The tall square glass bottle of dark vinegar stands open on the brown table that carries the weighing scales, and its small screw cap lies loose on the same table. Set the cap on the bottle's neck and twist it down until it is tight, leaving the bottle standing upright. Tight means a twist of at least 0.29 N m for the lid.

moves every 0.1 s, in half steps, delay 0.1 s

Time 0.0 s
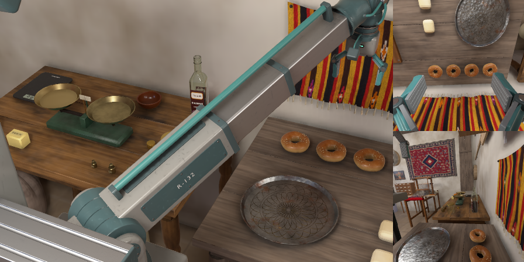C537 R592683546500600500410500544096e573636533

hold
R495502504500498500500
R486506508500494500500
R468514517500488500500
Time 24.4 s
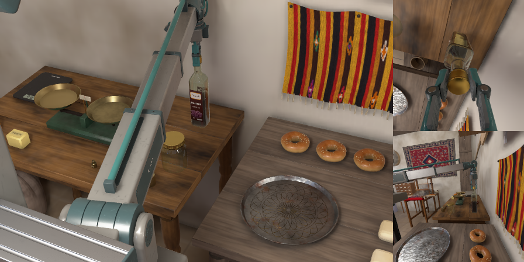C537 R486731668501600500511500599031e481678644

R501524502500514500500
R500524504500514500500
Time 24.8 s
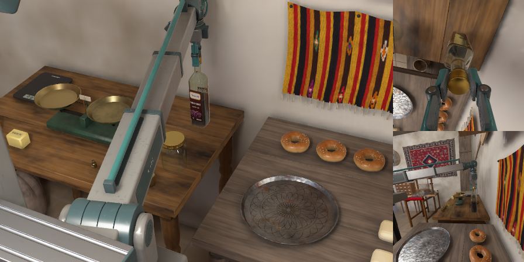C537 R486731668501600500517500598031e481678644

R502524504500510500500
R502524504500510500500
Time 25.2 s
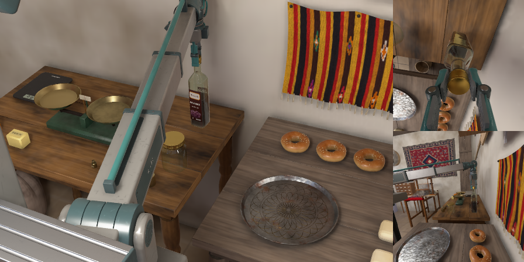C537 R486732668501600500521500598031e481678644

R502524504500508500500
R502524504500510500500
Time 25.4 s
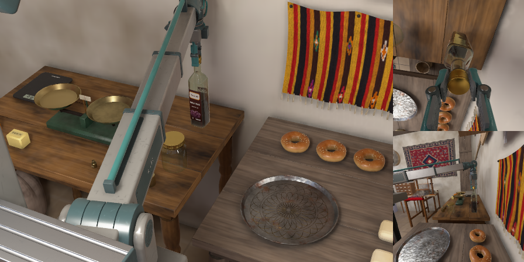C537 R486732668501600500523500597031e481678644

hold
R502524504500508500500
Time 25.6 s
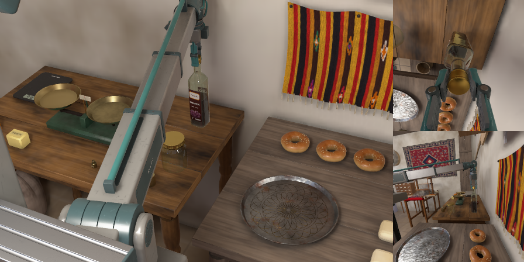C537 R486732668501600500525499597031e481678644

R502524504498508501500
hold
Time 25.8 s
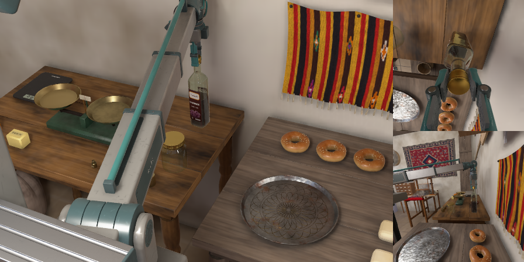C537 R486732668501600500526500597031e481678644

hold
hold
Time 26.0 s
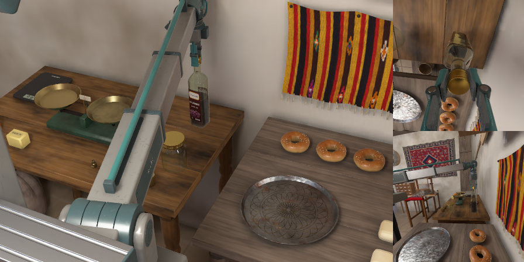C537 R486732668501600500527500596031e481678644

R503526503500504500500
R503526503501506502500
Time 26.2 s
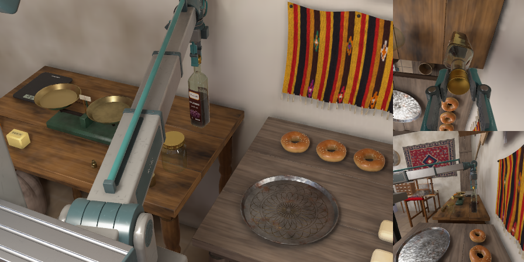C537 R486732668501600500527500596031e481678644

R503528503501508502500
R502528504500510500500
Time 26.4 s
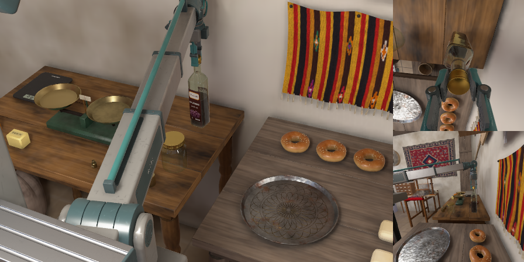C537 R486732668501600500528500596031e481678644

R502528504500512500500
R502528504500512500500
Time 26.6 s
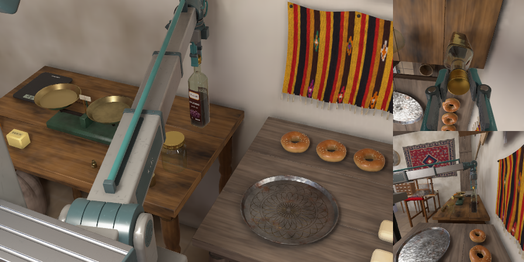C537 R486732668501600500530499595031e481678644

R503530503500512500500
R503530503500512500500
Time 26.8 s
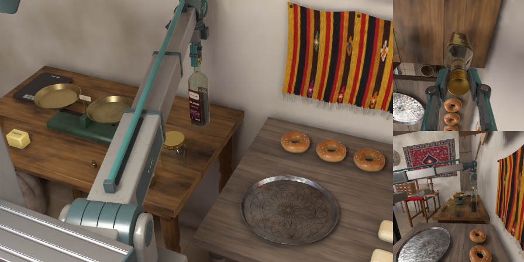C537 R486732668501600500532499595031e481678644

R503530503500512500500
R503528503498512501500
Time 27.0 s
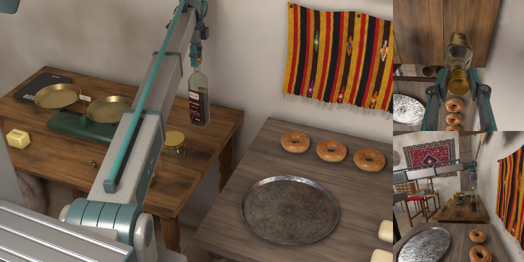C537 R486732668501600500535499594031e481678644

hold
hold
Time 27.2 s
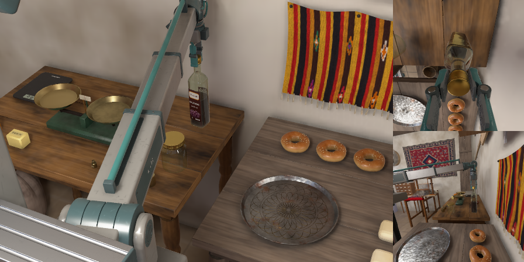C537 R486732668501600500537500593031e481678644

hold
R502514504500502500500
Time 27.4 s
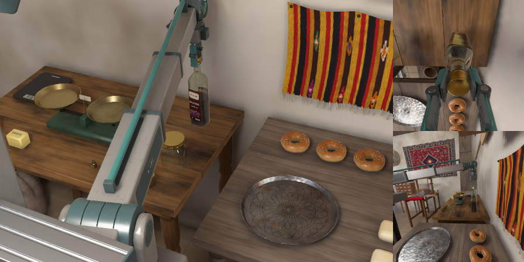C537 R486732668501600500538500592031e481678644

R502506504500502500527
R502502504
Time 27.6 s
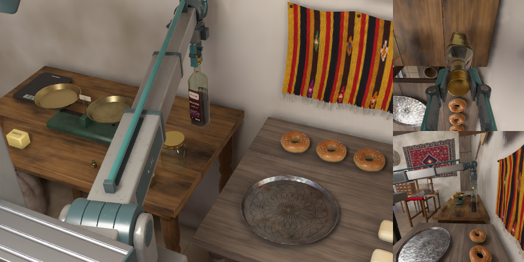C537 R486732668501600500538500592031e481678644

hold
hold
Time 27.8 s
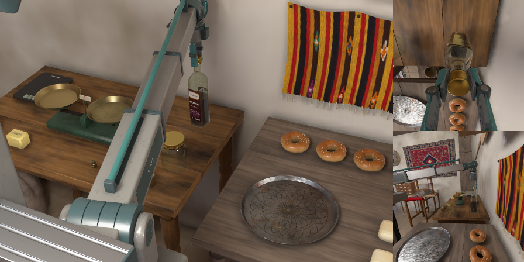C537 R486732669501600500538500592033e481678644

R502500499
hold
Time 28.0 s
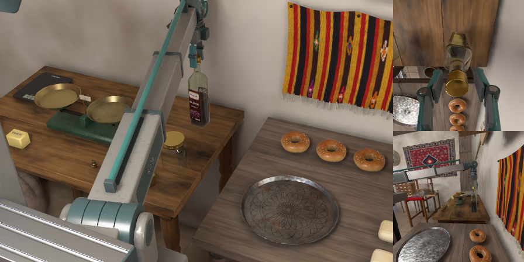C537 R486732669501600500539500592055e481678644

R500498500
R500486500
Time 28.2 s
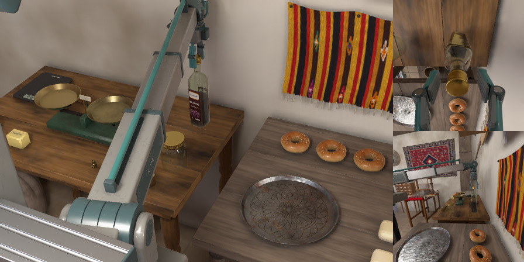C537 R487732669501600500539500592058e482678644

R500468500
R500442500
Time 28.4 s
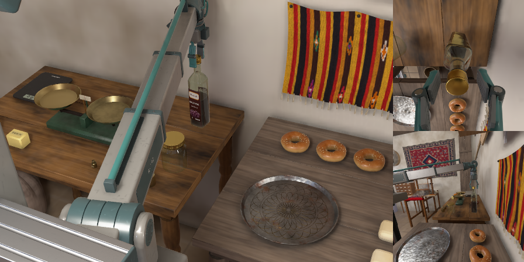C537 R486730669501600500539500592058e481676644

R500422500
R500412500
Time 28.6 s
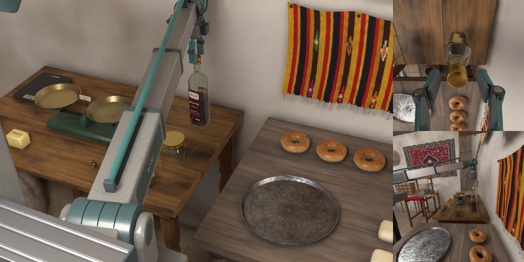C537 R486724669501600500539500592058e482671644

R500412500
R499430498
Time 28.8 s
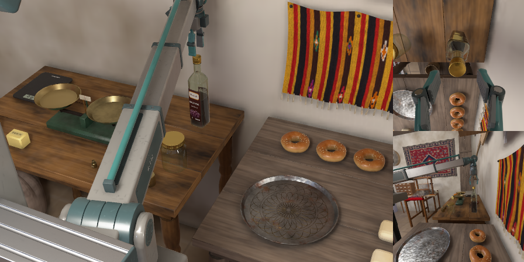C537 R486718669501600500539500592058e482667644

R500450500
R500472500
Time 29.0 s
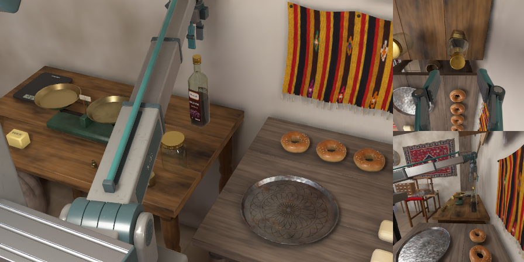C537 R486712668501600500539500592058e482659644

hold
hold
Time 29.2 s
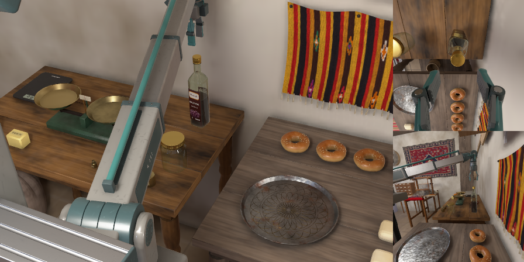C537 R486710669501600500539500592058e482658645

hold
hold
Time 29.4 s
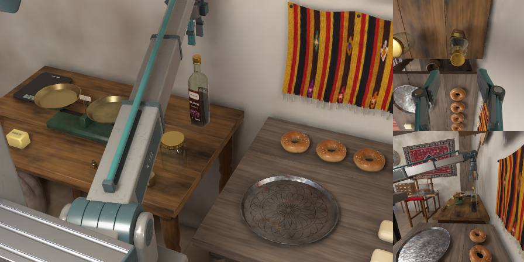C537 R486710669501600500539500592058e482658645

hold
hold
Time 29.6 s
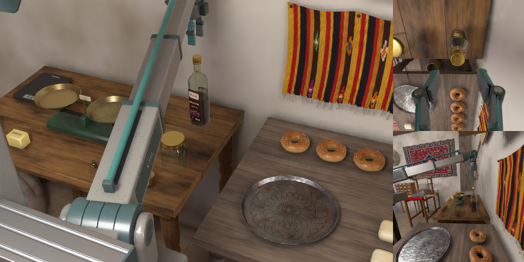C537 R486710669501600500539500592058e482658645

hold
hold
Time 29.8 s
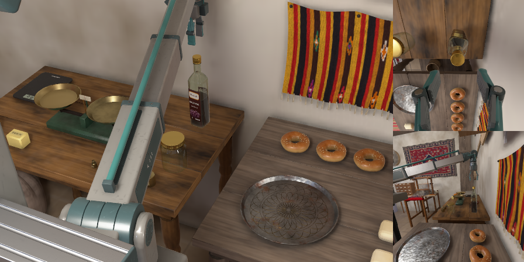C537 R486710669501600500539500592058e482658645

hold
hold
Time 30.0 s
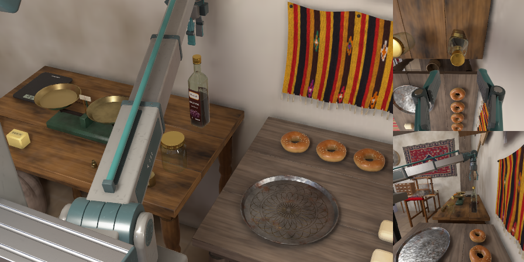C537 R486710669501600500539500592058e482658645

done
